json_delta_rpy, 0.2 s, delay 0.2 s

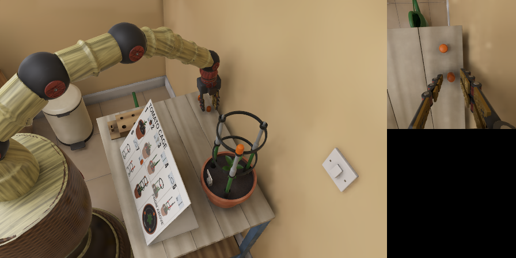R 820 -64 735, 8 -3 -100, 91 -40 9, 44. Base. Camera 104 -633 1838, 42 39 -82, 72 -70 4

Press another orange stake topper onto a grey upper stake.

{"arm": {"position": {"x": -0.4, "y": 0.2, "z": -0.2}, "grip": 0.00}}
